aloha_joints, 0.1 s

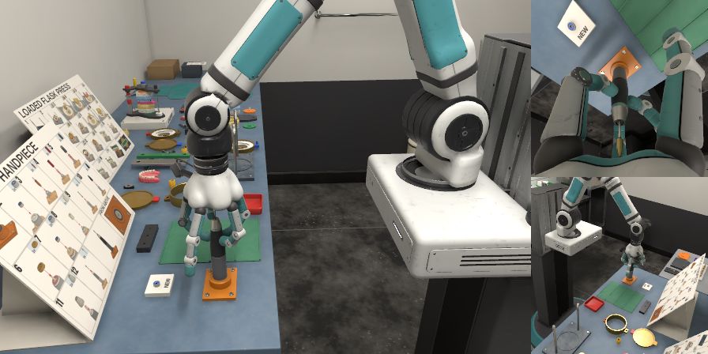R joints -9 16 124 0 41 -165, 481 67 109, 0 0 -100, -99 10 0, 20, tips 0 -18 133, 90 -29 145, 11 14 133, -11 15 133, -89 -29 145. Torso joints 695. Base. Camera 392 720 558, -1 -90 -44, -100 1 -1
[-0.158, 0.271, 2.160, -0.003, 0.711, -2.880, 0.12, 0.000, -0.018, 0.133, 0.090, -0.029, 0.145, 0.011, 0.014, 0.133, -0.011, 0.015, 0.133, -0.089, -0.029, 0.145, 0.695, 0.000, 0.000, 0.000]

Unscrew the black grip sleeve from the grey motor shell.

[-0.157, 0.273, 2.157, -0.001, 0.714, -2.926, 0.03, 0.000, -0.005, 0.123, 0.089, -0.029, 0.145, 0.002, 0.006, 0.125, -0.003, 0.005, 0.124, -0.089, -0.029, 0.145, 0.695, 0.000, 0.000, 0.000]
